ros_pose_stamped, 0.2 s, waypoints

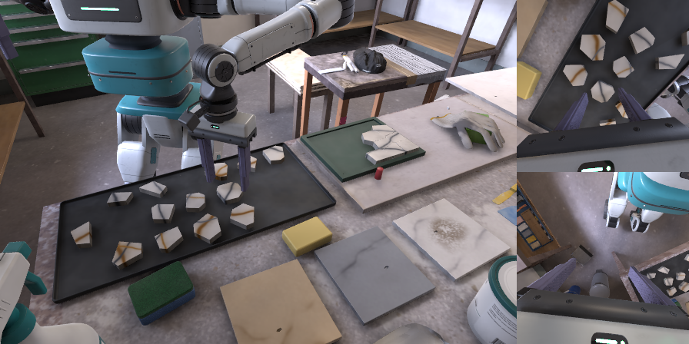R 321 -189 291, 0 0 -100, 0 100 0, 128. L 372 355 51, 0 0 -100, -17 -98 0, 73. Camera 870 540 508, -75 -17 -64, -21 98 -2
right_pose: {position: {x: 0.3213, y: -0.1886, z: 0.2914}, orientation: {x: 0.000, y: 1.000, z: 0.000, w: 0.000}}
right_gripper: {position: 0.1280}
left_pose: {position: {x: 0.3723, y: 0.3555, z: 0.0505}, orientation: {x: -0.996, y: 0.088, z: -0.002, w: 0.001}}
left_gripper: {position: 0.0732}

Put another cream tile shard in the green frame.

right_pose: {position: {x: 0.3213, y: -0.1888, z: 0.2914}, orientation: {x: 0.000, y: 1.000, z: 0.000, w: 0.000}}
left_pose: {position: {x: 0.3715, y: 0.3548, z: 0.0405}, orientation: {x: -0.996, y: 0.088, z: -0.002, w: 0.001}}
